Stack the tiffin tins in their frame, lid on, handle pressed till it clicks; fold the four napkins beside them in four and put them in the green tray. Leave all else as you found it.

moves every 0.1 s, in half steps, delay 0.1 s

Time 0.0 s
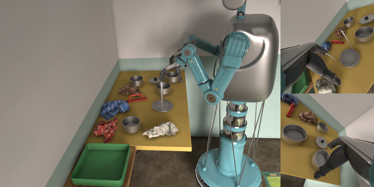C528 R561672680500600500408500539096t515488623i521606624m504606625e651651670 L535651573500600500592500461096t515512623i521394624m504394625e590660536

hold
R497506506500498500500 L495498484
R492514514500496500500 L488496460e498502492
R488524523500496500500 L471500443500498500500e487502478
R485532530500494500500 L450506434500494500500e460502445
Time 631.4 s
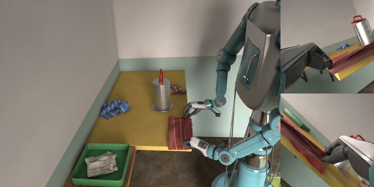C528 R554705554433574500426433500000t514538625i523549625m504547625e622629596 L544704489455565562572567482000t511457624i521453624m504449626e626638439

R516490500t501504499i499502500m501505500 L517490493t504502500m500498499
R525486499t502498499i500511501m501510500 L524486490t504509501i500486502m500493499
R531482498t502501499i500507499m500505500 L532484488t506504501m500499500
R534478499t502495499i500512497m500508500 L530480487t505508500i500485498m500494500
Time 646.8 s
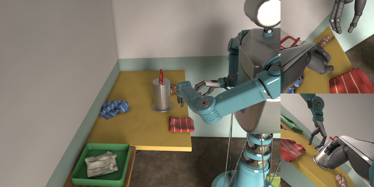C528 R578681576433574500426433500029t515524624i521568625m504569625e651627637 L548687562499599514504514401023t515472625i521434625m504434625e561634461

L509500495506494499500e533552485
L516500488512488500500t500502500e559584474
L523498480518482503500t500504500i500496500m500497500e585600466
L524498474522478506500t500502500i500498500m500498500e602598465
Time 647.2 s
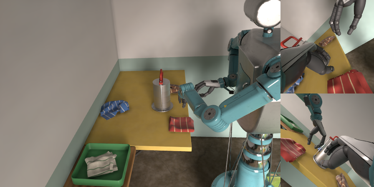C528 R578681576433574500426433500029t515524624i521568625m504569625e651627637 L551686560498598520509520402027t515474625i521432625m504432625e567644458

L525500471524474505500t501505500i500495500m500495500e609586468
L525500471524474505500t501502500i500499500m500498500e611570472
L526500473523474507500t500506500i500495500m500495500e611556476
L526502473523474507500t500502500i500499500m500499500e611544479
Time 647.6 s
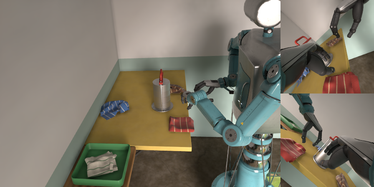C528 R578681576433574500426433500029t515524624i521568625m504569625e651627637 L556686555490593536526537411035t515478625i521428625m504428625e589662451

L526502473524476509500t500506500i500494500m500494500e617536486
L524502474522476510500t500502500i500499500m500499500e634528502
L524502474521474511500t500506500i500494500m500494500e650516523
L523506472519474512500t500502500i500499500m500499500e644500524
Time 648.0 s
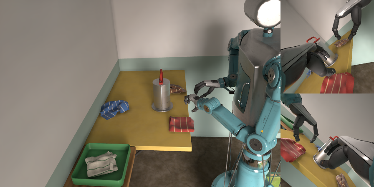C528 R578681576433574500426433500029t515524624i521568625m504569625e651627637 L560686550476585548538553425043t515482625i521424625m504424626e615670448

L521512469517474513500t500505500i500495500m500495500e622490514
L520520467517472513500t500501500i500499500m500499500e600484504
L522528466515472514500t500505500i500495500m500495500e581482496
L523534468516472516500t500502500i500498500m500499500e561482489
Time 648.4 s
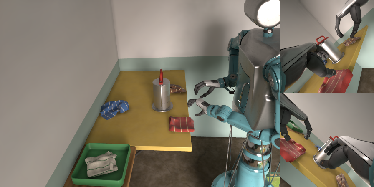C528 R578681576433574500426433500029t515524624i521568625m504569625e651627637 L564689543459575552546566441051t515486625i521420625m504420626e641669451

L519540470516472516500t500505500i500495500m500496500
L516544472515474517500t500502500i500498500m500498500
L514548476515474517500t500503500i500497500m500497500e493502483
L510552482516476519500
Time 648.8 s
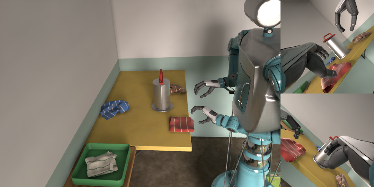C528 R578681576433574500426433500029t515524624i521568625m504569625e651627637 L568697536440563550547578459058t515490625i521416625m504416626e651666448

L502554492514478520500
L498552504514482520500i500501500m500501500e442516527
L489546513513488518500t501496500i500503500m500502500e428516540
L479542515509490515500t500498500i500502500e427510550
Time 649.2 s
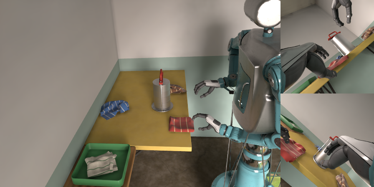C528 R578681576433574500426433500029t515524624i521568625m504569625e651627637 L568708535425548547540588475060t515491625i521416625m504416626e642669450

L470528516506494510500e436504545
L465516511503498505500t500494500i500505500m500503500e446502530
L466508509t500496500m500505500e456500517
L471508506i500505500m500505500e466500509
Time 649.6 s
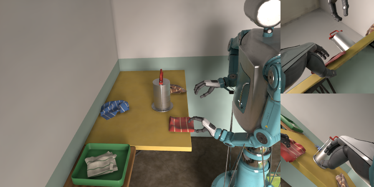C528 R578681576433574500426433500029t515524624i521568625m504569625e651627637 L561712538421540546535592480053t515487625i521419625m504418626e628670459

L483508503t500496500i500505500m500506500e475500508
L494512501t500496500i500505500m500506500e482498508
L503510501t500496500i500505500m500506500e488498507
L507506500t500496500i500505500m500505500e494500501
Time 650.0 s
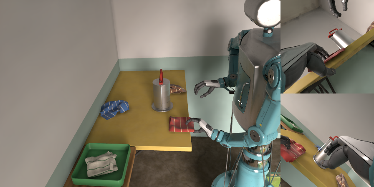C528 R578681576433574500426433500029t515524624i521568625m504569625e651627637 L558714539421540546535592480042t515483625i521425625m504425626e622670461

L509502499t500495500e500502496
L511500498t500497499m500503499e503502494
L511500498t500491498i499507498m500506498e502502492
L511500498t500496500i500505500m500506499e500502493
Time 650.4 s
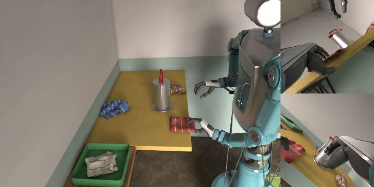C528 R578681576433574500426433500029t515524624i521568625m504569625e651627637 L560714539421540546535592480036t515478624i521428626m504427626e621670461

L504496500498500501500i500505500e499502491
L500492500t500497501i500506500m500507500
L498488501i500506500
L498486501t500493500i500508500m500507500
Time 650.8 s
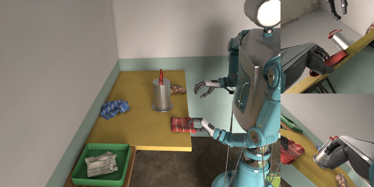C528 R578681576433574500426433500029t515524624i521568625m504569625e651627637 L560713539421540546535592480025t515473625i521433625m504433625e621670459

L497488502t500495500i500505500m500505500
L497490502t500495500i500506500m500505500
L497492502t500495500i500506500m500506500
L498492501t500495500i500506500m500505500
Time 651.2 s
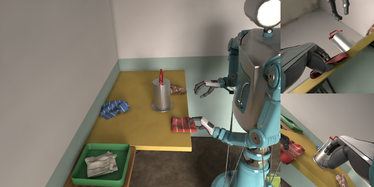C528 R578681576433574500426433500029t515524624i521568625m504569625e651627637 L560710539421540546535592479013t516467625i521440626m504439625e622670457

Lt499495500i500506500m500506500
Lt499494500i500507500m500506500
Lt499493499i500507499m501506499
Lt500497499i500509498m501507499
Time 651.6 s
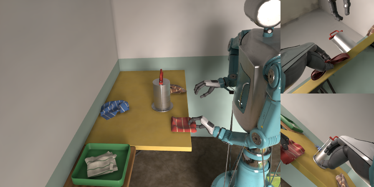C528 R578681576433574500426433500029t515524624i521568625m504569625e651627637 L560709539421540546535592480006t515466626i522445627m503445626e622670456

Lm501508499
Lt500489497i499506498m500503498
Lt500482495i498508497m500504497
Lt500476492i498511495m500505496
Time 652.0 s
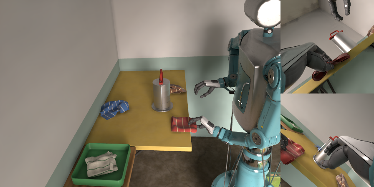C528 R578681576433574500426433500029t515524624i521568625m504569625e651627637 L560709539421540546534592480004t516467626i522449626m504448626e622670456

Lt500476492i499512495
hold
hold
hold
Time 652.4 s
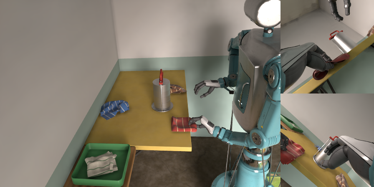C528 R578681576433574500426433500029t515524624i521568625m504569625e651627637 L560709539421540546534592480001t517465626i523450626m504448625e622670456

Li497512495m501506497
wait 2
Le482500497
Le466498494
Le462498495
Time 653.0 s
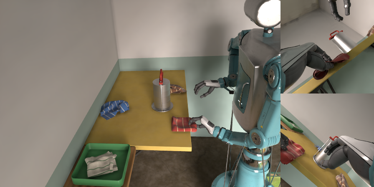C528 R578681576433574500426433500029t515524624i521568625m504569625e651627637 L560709539421540546534592480001t517464626i522449626m505447626e621670456

Le463496496
L497502499e464496498
L497498499498500497500e477498493
L496490500
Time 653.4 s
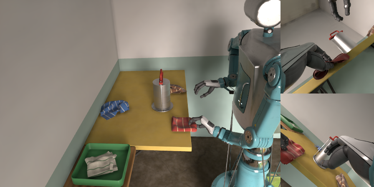C528 R578681576433574500426433500029t515524624i521568625m504569625e651627637 L560709539421540546534592480001t517464626i522449626m505447626e613670455

L496484500497498495500
L495480499497498495500
L495478499497500495500
L495474499496500493500t500480494i498511496m500505498
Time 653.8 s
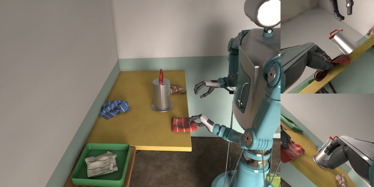C528 R578681576433574500426433500029t515524624i521568625m504569625e651627637 L559707539422544544538590478001t517464626i522449626m505448625e612670451

L490468499494500490500
L484458500493500488500t500480493
L479456501492500486500t500479492i498512495m500506497
L474458499492500486500
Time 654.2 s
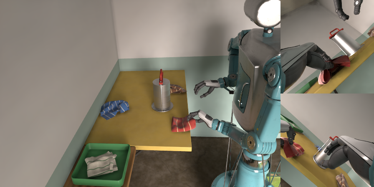C528 R578681576433574500426433500029t515524624i521568625m504569625e651627637 L557700539425551542544586474001t517464626i522449626m505448626e613670445

L469458499494500485500t500478492
L467460499495500487500i497513495
L467458499493500488500
L463454496494500490500t500478492
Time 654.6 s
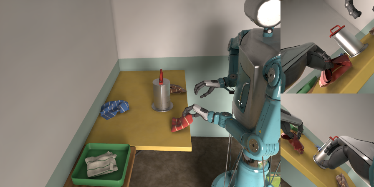C528 R578681576433574500426433500029t515524624i521568625m504569625e651627637 L551691539431561539553579470001t517464626i522448626m504448625e613669442

L461450493494500490500m500506497
L459450489494498490500e465494495
L458450488494498490500
L456450484495496491500
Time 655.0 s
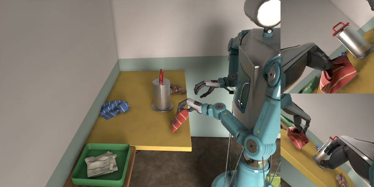C528 R578681576433574500426433500029t515524624i521568625m504569625e651627637 L543681537436568536560573466001t516464626i520449626m504448625e608669441

L457452482496496493500i500513495
L455454478496496493500
L449452472496498493500
L446448467496498493500
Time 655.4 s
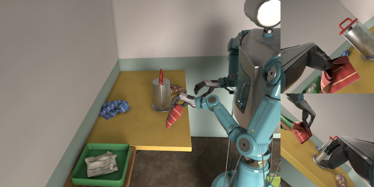C528 R578681576433574500426433500029t515524624i521568625m504569625e651627637 L533671533440573532565568465000t517464626i522449626m504448625e600666440

L442450460497496495500t500477492e444468475
L441452456499496494500
L441454451
L442454449498498497500
